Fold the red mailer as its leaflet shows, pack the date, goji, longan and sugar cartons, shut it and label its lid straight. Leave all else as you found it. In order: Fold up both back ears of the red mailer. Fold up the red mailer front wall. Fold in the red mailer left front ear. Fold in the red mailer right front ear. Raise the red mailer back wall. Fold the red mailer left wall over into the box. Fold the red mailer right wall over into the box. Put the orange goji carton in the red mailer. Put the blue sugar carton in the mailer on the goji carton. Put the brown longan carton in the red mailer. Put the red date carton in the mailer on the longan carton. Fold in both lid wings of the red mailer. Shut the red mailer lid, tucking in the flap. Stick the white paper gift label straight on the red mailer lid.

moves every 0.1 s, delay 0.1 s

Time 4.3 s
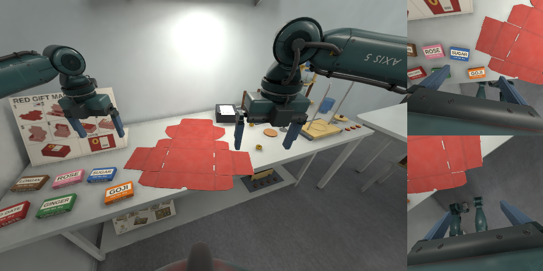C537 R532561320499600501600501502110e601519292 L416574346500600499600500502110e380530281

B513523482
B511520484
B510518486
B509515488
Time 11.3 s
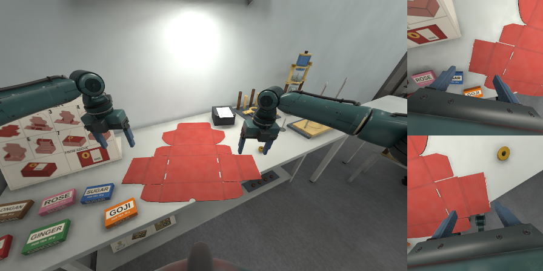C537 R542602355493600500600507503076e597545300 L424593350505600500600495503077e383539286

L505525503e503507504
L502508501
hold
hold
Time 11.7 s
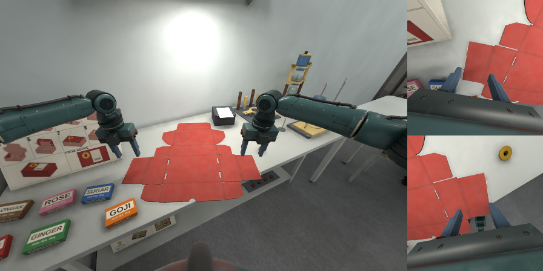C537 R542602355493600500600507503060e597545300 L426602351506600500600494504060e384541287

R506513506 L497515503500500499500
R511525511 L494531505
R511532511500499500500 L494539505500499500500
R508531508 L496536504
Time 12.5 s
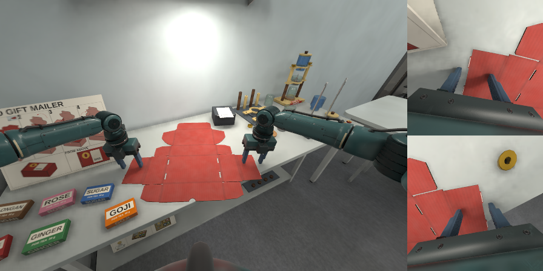C537 R547618360493600500600507504060e595553300 L423621354507600501600493504060e385549289

R500506500 L500508500
hold
hold
R494502500e498497502 L506505500
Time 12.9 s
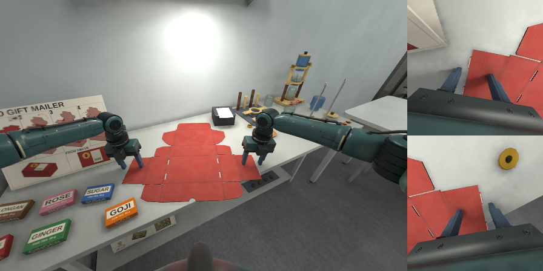C537 R547620360493600500600507504059e595553301 L423621354506600501600494504060e386549290

R488502499 L512502500e503497503
R484501499500499502500 L516501500
R486501499 L515501500500500498500
L510501500
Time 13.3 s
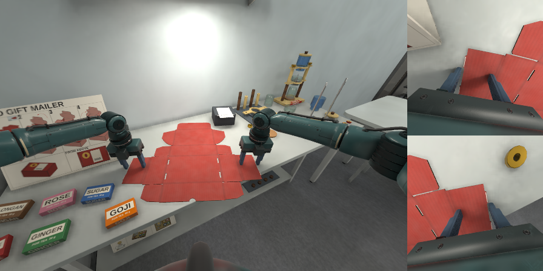C537 R544620360494600500600506504061e593552302 L427621354505600501600495505061e387548291

R493500500 L508500500
R493497500 L508496499
R492492499500499501500 L508492499500500498500
R491487499500499497500 L509487500500500503500
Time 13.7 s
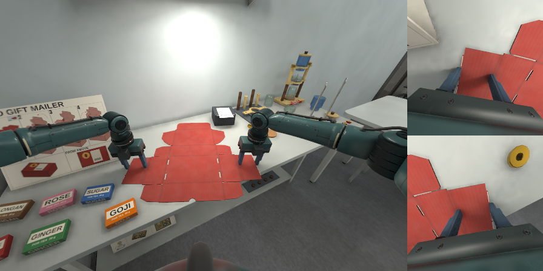C537 R544619360495600500600505504062e593552302 L427621353504600500600496505062e387548291

R490486499500500492500 L510486501500500508500
R489489500501500486500 L511489501499501513500
R489493500501499483500 L511493500499501517500
R489495500501499482500 L511495500499500518500
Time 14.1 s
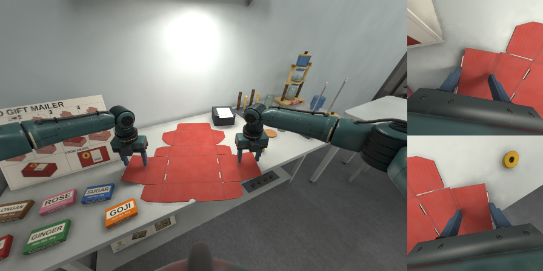C537 R542614360514599501599486504062e585547307 L428616354486599499599514505062e394544296

R489495499501499481500 L512496500499500519500
R488495500501499482500 L513496500499500518500e532493518
R488496500501499484500 L513496500499500515500
R490499500501499491500 L510499500500500508500
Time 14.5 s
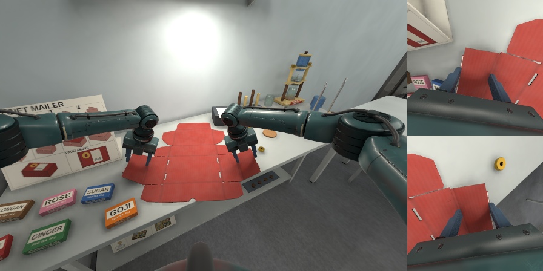C537 R540611360543590502590457504062e570545311 L431612354457590498590543505063e407541304

R493502500500499500500 L506503500500501500500
R498505500499500510500 L502505500500501490500
R502507500499500519500 L499507500500500482500
R504507500499499523500e538502489 L496507500501500478500
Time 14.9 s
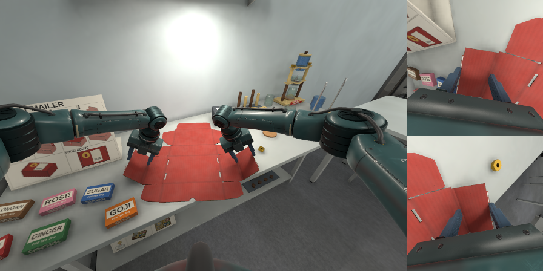C537 R540611360541591502591459503061e575546310 L431612354459591498591541504062e403541302

R504502503499499523500e536501487 L495502502501500477500
R497486518501499519500e515497496 L499488513501501482500e484497490
R489473536503500514500 L503475525502500488500
R479482546504500512500 L509479535502500491500
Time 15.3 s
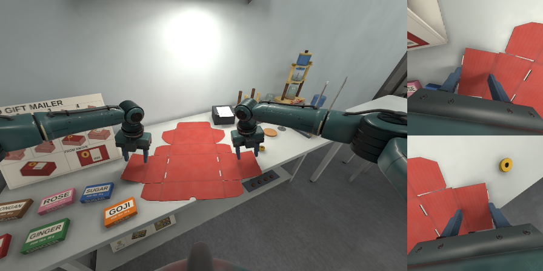C537 R540607365513599503599487505060e581544308 L429609358485599500599515504060e396540298

R470501545505500512500 L514492539502500491500
R467523531505500511500 L522504536502500491500
R469536515504500510500 L527512529502500491500
R482530505 L526524518502500492500
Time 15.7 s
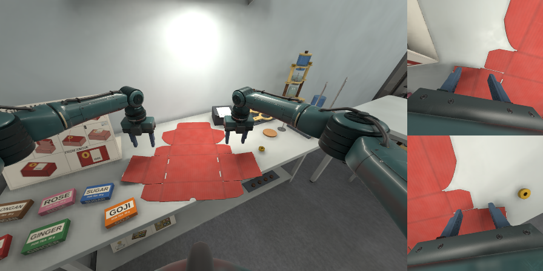C537 R528611380496600509600504504060e567551311 L437607373499600502600501505060e409545305

R494518501 L520533509502500494500
R499511500 L511527503501500496500
R500509500 L504515501
R500505500 L500509500
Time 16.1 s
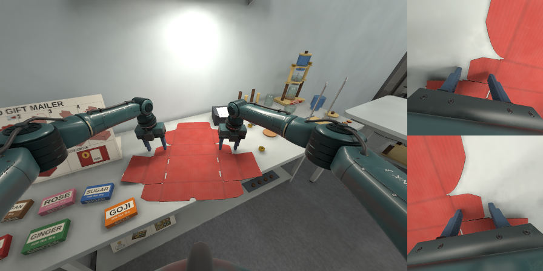C537 R524619381493599510600507504059e566554311 L444619377507600503600493505060e414551306

L500508500
R500503500500500501500 L500506500
hold
hold
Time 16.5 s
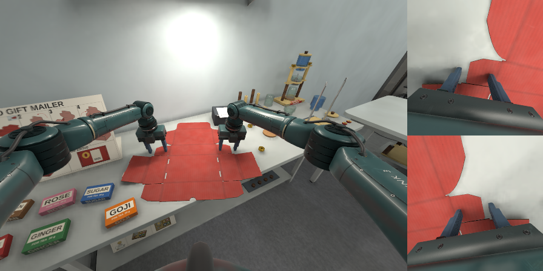C537 R524619381493599511600507504060e566555311 L444620377507600504600493505060e414552306

R494503500 L506503501e505497503
R489502501 L511501502
R485501501 L515501502
R487501500e492496501 L512501502
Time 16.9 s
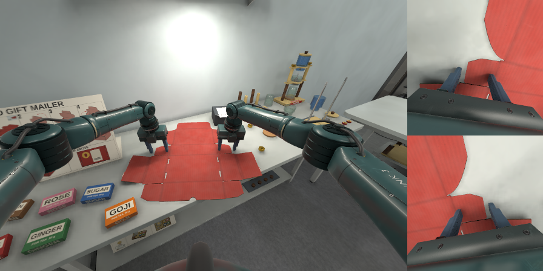C537 R522619382493599510600507504060e562554312 L447620377506600504600494505061e416551307

R492501499e496497501 L508501501
R493500499500499501500 L507500500
R493497499 L507496500
R493492499500499501500 L507492500500501499500
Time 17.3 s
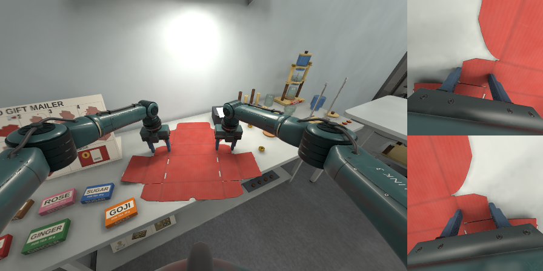C537 R521619382494599510600505504061e562553312 L448620377505600503600495505062e417551307

R492488499501499496500 L508488500500500504500
R491488499501499490500 L509488499500500510500
R490491499500500485500 L510491499499501515500
R490493499501500483500 L510494500499501518500
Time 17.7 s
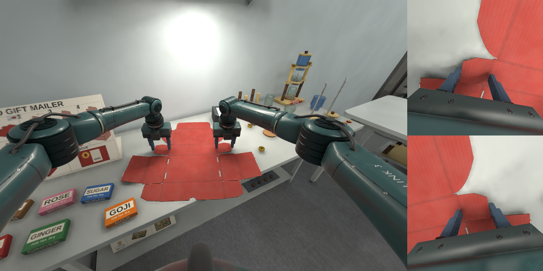C537 R520615382506599511600493504061e554550313 L449616378493600503600507505062e423547309

R488492499501499485500 L512493500499500515500
R487491499500499490500 L513491500500500510500
R489494499500500495500 L511495500500500505500
R494500500500500500500 L506501500500500500500
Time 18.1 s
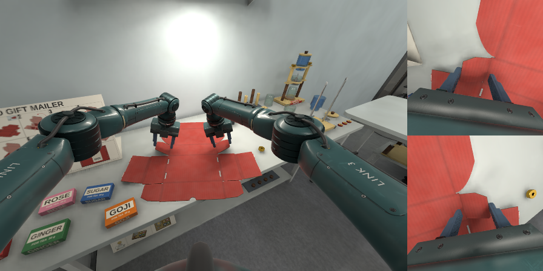C537 R517611382526596512596473505061e543549312 L451612378473596503596527505061e433546311

R500506500500500504500 L500506499500500496500
R505510500500500507500 L495510499500500493500
R506510500499499512500 L494510499500500488500
R506507499498499516500 L494506500500500483500
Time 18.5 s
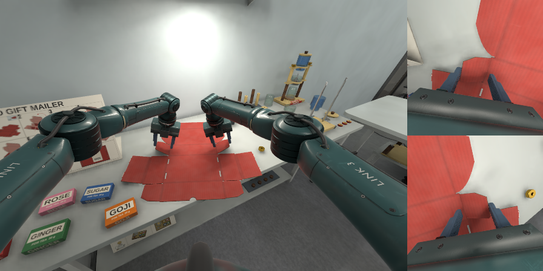C537 R518612382524596512597475504060e545549312 L450613378475597503597525505061e431546310

R511502499499500518500 L489502500501501482500
R516502500499501517500e542502497 L483501499501500483500
R513509501499500516500e531507496 L487508499501500484500
R505516500499500515500e521512496 L494516500501500485500
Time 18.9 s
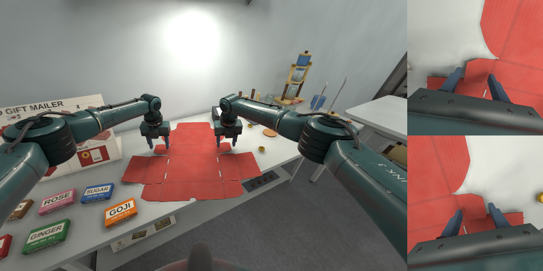C537 R524614382497599511600502505060e565551312 L445615377502600504600497505060e414550306

R502512500499500510500e511511497 L498512500500500491500
R501504500e504505498 L499504500
hold
hold
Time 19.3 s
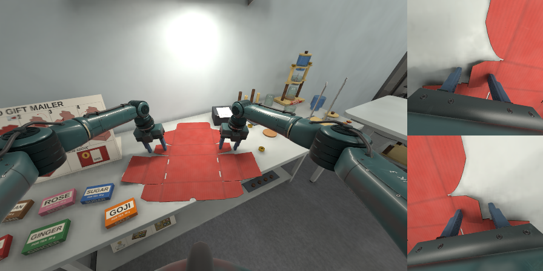C537 R524618382485598510599515505060e568555311 L444620377514599504599486505060e412552305

R493501500 L507501500498500500500
R487501500 L513501500497500500500
R489500500 L510500501498500499500
R493498500500500502496 L505498501499500498495
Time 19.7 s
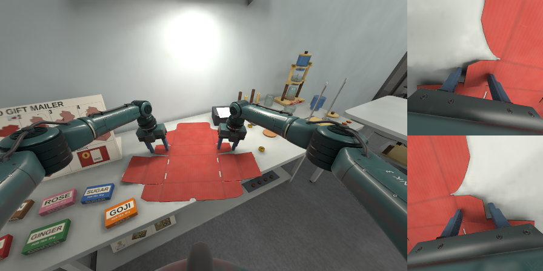C537 R522618382485598510599514505060e566555311 L447620377514599502599486505060e415553306

R496492500500500507500 L503492500500500494500
R497486500500500510497 L503485500501500490497
R496484499499500509500 L504483500501500490500
R493484499499500507497 L506484500500500493500
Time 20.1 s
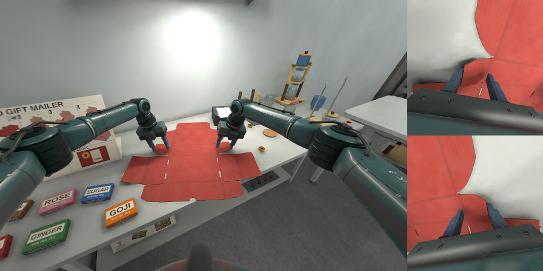C537 R519615382477597510597523505053e568555311 L448616377522597501597478505052e413553306

R491485500500500506500 L509486501500500495497
R489486500500500506490 L512486501500500494488e501494502
R483486499500500508500 L517485500500500492500e500495501
R478486498499500509489 L521486501501500490489e501500502
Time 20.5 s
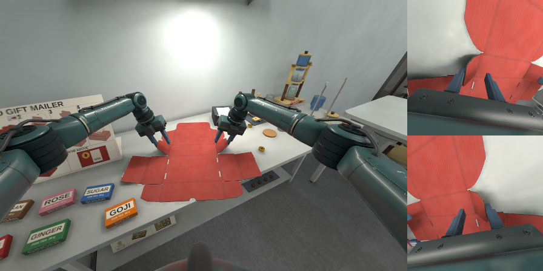C537 R516608382467594509595532504041e570554310 L452610378532595502595468505041e412551305

R476491499499500511500 L524492501501500489500e502503501
R475499499500500512500 L525498501501500488500e503508501
R474507499500500510500 L525506501500500490500
R475511499500500507500 L525512502500500493500
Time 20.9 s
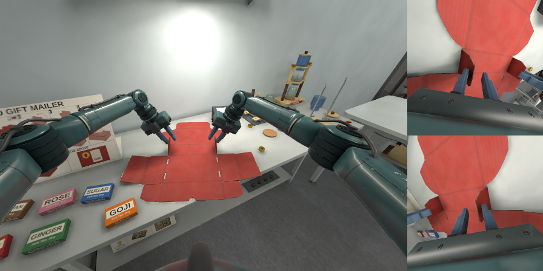C537 R505605381451587509587548504031e567557311 L464606378548587503587452505030e414553306

R480515499499500505500 L520515501500500495500
R486515499500500505500 L514515501501500496500
R490516499500500504500e495508499 L509516500501500496500
R494516500500500503500e495507499 L506516501500500496500
